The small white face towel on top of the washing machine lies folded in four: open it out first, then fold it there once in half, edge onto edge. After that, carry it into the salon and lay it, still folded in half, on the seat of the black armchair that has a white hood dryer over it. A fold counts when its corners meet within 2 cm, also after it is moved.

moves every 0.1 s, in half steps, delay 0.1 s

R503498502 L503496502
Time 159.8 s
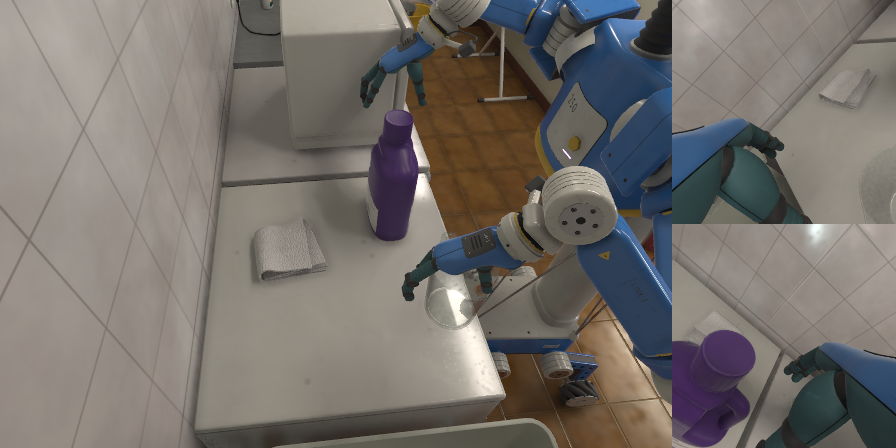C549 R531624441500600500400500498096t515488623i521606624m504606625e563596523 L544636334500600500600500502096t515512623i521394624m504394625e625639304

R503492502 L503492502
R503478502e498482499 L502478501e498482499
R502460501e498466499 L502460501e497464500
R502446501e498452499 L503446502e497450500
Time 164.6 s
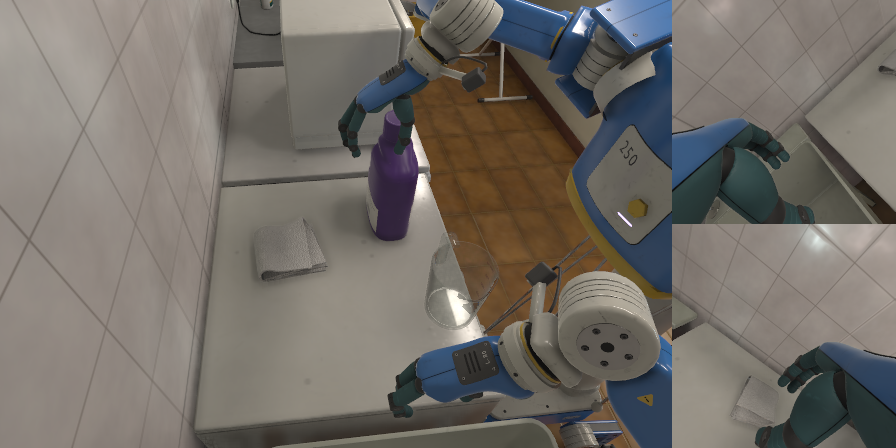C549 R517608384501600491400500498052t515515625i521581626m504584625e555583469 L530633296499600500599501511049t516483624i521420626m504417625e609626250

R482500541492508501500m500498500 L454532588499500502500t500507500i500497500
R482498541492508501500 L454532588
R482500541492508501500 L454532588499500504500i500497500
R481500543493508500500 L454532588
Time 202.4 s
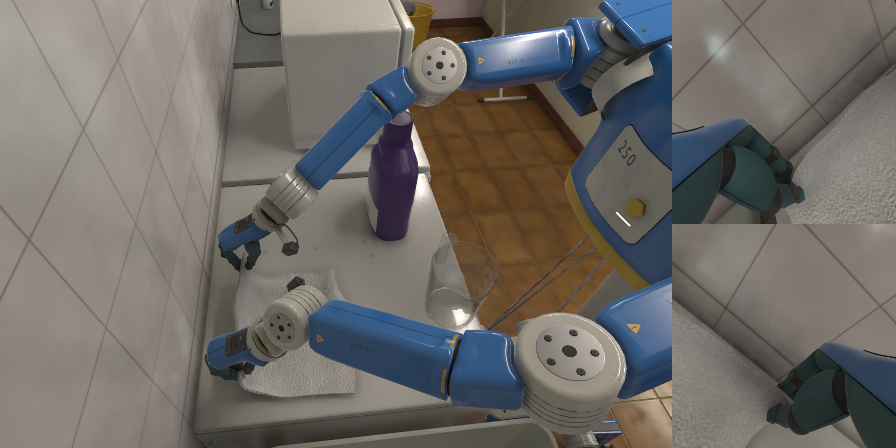C549 R453677373495600500400495497000t514538625i522551626m505553626e544595418 L460677318495600500599505511001t516467625i521452625m506450625e562609291

hold
hold
hold
hold
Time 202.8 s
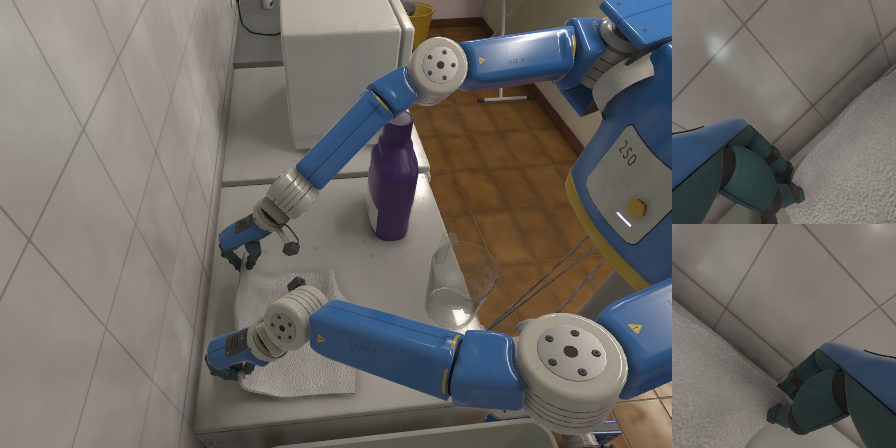C549 R453677373495600500400495497000t514538625i522551626m505553626e544595418 L460677318495600500599505511001t516467625i521452625m506450625e562609291

R505496504
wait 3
R504496501t504530486i497481491m500491495 Lt503469487i497519491m499509495
Rt502513494i499499498m499502498 Lt501485494i500499499m499497498
Rt501492499i499514500m499515500 Lt499504499i500485501m498485500
Rt501484500i499519500m500513499 Lt499512500i500477500m498480501
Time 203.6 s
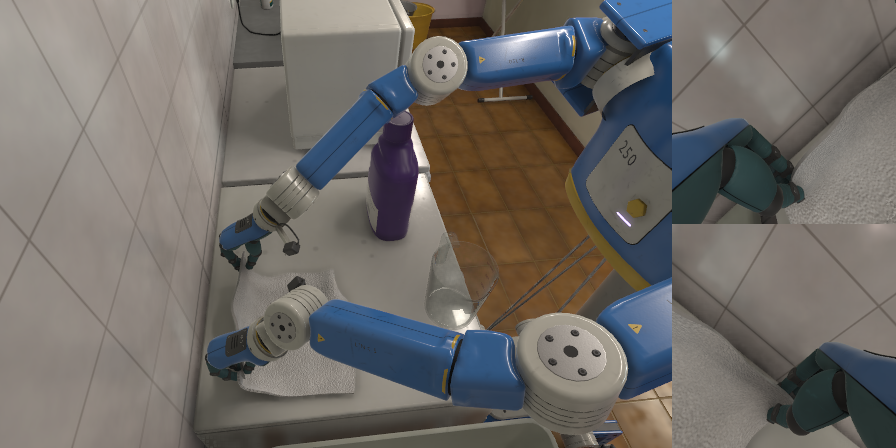C549 R453677373495600500400495497003t514539623i521556626m504558625e544595418 L460677318495600500599505511005t516466624i522447626m505445625e562609291

Rt501480501i499519499m500516500 Lt499515500i499478499m499481500
Rt500488501i500511500m500508500 Li499487499
Rt500496500i500503499 Lt500503500i500496500m500496499
Li500501500m500501500
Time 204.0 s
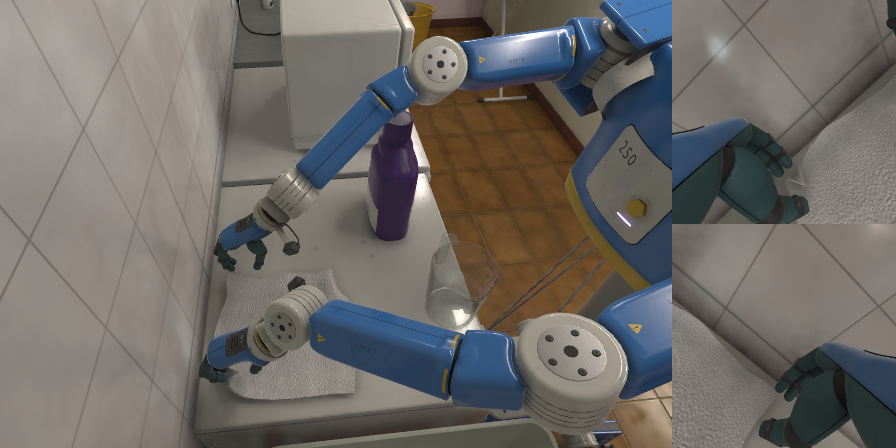C549 R453677373495600500400495497036t515521624i521572625m504572625e544595418 L460677318495600500599505511038t515479624i521427625m504427625e562609291

Ri500499500
Li500501500
hold
hold
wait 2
